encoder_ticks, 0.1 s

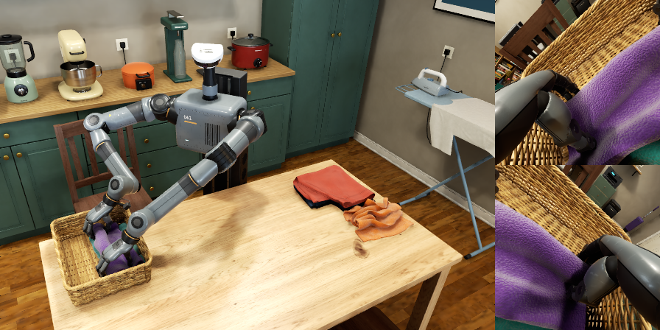R joints 51 66 -80 115 28 -80 114, 559 -249 795, 2 -3 -100, 78 -63 4, 34, tips 17 24 123, 26 73 124, 6 75 124, -15 70 121. L joints 92 18 -118 65 79 -17 47, 688 -79 794, 2 -1 -100, -78 63 -2, 80, tips 17 3 123, 28 -94 125, 6 -94 125, -17 -94 121. Torso joints 609. Base. Camera 1532 721 1915, -80 -29 -53, -36 93 3
2628,2803,1133,3360,2362,1137,3350,34,17,24,123,26,73,124,6,75,124,-15,70,121,3091,2258,706,2791,2944,1853,2588,80,17,3,123,28,-94,125,6,-94,125,-17,-94,121,609,0,0,2048

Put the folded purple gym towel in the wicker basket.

2628,2802,1132,3358,2361,1138,3349,35,17,23,123,26,73,124,6,75,125,-15,68,121,3089,2256,706,2786,2943,1856,2587,76,17,-2,124,28,-94,125,6,-94,125,-17,-94,121,609,0,0,2048
